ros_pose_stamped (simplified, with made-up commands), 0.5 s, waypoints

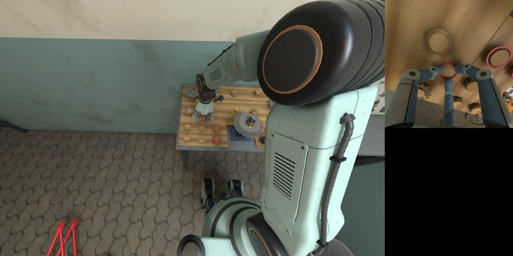R 422 171 803, 0 1 -100, -100 6 0, 28, tips 0 -22 146, 19 11 146, -19 11 146. Base. Camera 43 212 1398, 46 2 -89, 4 -100 0
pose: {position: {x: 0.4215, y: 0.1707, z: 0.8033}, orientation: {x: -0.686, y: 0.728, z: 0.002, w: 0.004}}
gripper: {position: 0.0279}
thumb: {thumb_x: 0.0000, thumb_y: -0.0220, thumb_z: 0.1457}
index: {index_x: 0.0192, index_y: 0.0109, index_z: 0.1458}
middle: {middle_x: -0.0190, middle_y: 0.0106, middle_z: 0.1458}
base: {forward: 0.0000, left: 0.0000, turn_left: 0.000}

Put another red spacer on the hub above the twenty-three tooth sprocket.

pose: {position: {x: 0.4226, y: 0.1708, z: 0.8026}, orientation: {x: -0.688, y: 0.725, z: -0.001, w: 0.001}}
gripper: {position: 0.0129}
thumb: {thumb_x: 0.0000, thumb_y: -0.0163, thumb_z: 0.1444}
index: {index_x: 0.0122, index_y: 0.0068, index_z: 0.1436}
middle: {middle_x: -0.0117, middle_y: 0.0073, middle_z: 0.1435}
base: {forward: 0.0001, left: 0.0001, turn_left: 0.000}
